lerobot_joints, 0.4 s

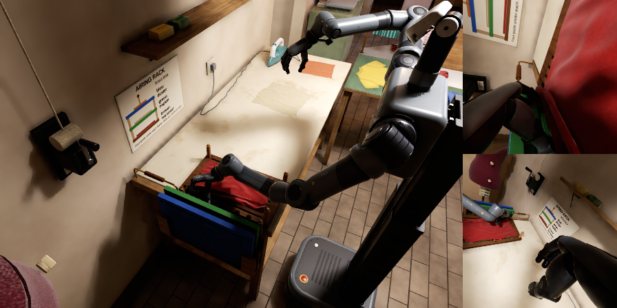R joints 91 109 -81 133 104 -49 8, 500 -258 1261, 0 0 -100, 81 58 0, 40, tips 17 19 124, 26 75 125, 6 75 125, -15 75 121. L joints 31 22 -42 54 -20 -60 48, 672 319 880, 0 62 -79, -99 -10 -8, 71, tips 18 12 122, 29 -106 123, 6 -44 75, -13 -40 67. Torso joints 812. Base. Camera 169 936 1885, 35 -64 -69, -88 -48 0
{"right_j1.pos": 90.7, "right_j2.pos": 109.0, "right_j3.pos": -81.0, "right_j4.pos": 132.9, "right_j5.pos": 104.3, "right_j6.pos": -48.8, "right_j7.pos": 8.4, "right_grip.pos": 42, "right_thumb_x.pos": 16.8, "right_thumb_y.pos": 18.7, "right_thumb_z.pos": 123.7, "right_index_x.pos": 26.1, "right_index_y.pos": 75.4, "right_index_z.pos": 124.6, "right_middle_x.pos": 5.6, "right_middle_y.pos": 74.9, "right_middle_z.pos": 125.0, "right_ring_x.pos": -15.1, "right_ring_y.pos": 75.5, "right_ring_z.pos": 121.1, "left_j1.pos": 31.0, "left_j2.pos": 22.0, "left_j3.pos": -42.0, "left_j4.pos": 53.5, "left_j5.pos": -20.3, "left_j6.pos": -60.1, "left_j7.pos": 47.8, "left_grip.pos": 73, "left_thumb_x.pos": 17.9, "left_thumb_y.pos": 12.0, "left_thumb_z.pos": 121.7, "left_index_x.pos": 29.1, "left_index_y.pos": -106.5, "left_index_z.pos": 123.3, "left_middle_x.pos": 5.6, "left_middle_y.pos": -43.6, "left_middle_z.pos": 74.9, "left_ring_x.pos": -13.1, "left_ring_y.pos": -40.2, "left_ring_z.pos": 66.7, "t1.pos": 812.1, "forward.pos": 0.0, "left.pos": 0.0, "turn_left.pos": 0.0}

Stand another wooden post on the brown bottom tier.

{"right_j1.pos": 90.7, "right_j2.pos": 109.0, "right_j3.pos": -81.0, "right_j4.pos": 132.9, "right_j5.pos": 104.3, "right_j6.pos": -48.8, "right_j7.pos": 8.5, "right_grip.pos": 42, "right_thumb_x.pos": 16.9, "right_thumb_y.pos": 18.6, "right_thumb_z.pos": 123.7, "right_index_x.pos": 26.1, "right_index_y.pos": 75.4, "right_index_z.pos": 125.0, "right_middle_x.pos": 5.6, "right_middle_y.pos": 75.0, "right_middle_z.pos": 125.0, "right_ring_x.pos": -15.2, "right_ring_y.pos": 75.0, "right_ring_z.pos": 121.1, "left_j1.pos": 28.8, "left_j2.pos": 23.0, "left_j3.pos": -41.6, "left_j4.pos": 57.3, "left_j5.pos": -20.9, "left_j6.pos": -61.7, "left_j7.pos": 47.4, "left_grip.pos": 73, "left_thumb_x.pos": 17.7, "left_thumb_y.pos": 13.1, "left_thumb_z.pos": 121.7, "left_index_x.pos": 29.0, "left_index_y.pos": -104.9, "left_index_z.pos": 123.5, "left_middle_x.pos": 5.6, "left_middle_y.pos": -43.7, "left_middle_z.pos": 74.4, "left_ring_x.pos": -13.3, "left_ring_y.pos": -40.3, "left_ring_z.pos": 66.4, "t1.pos": 812.1, "forward.pos": 0.0, "left.pos": 0.0, "turn_left.pos": 0.0}
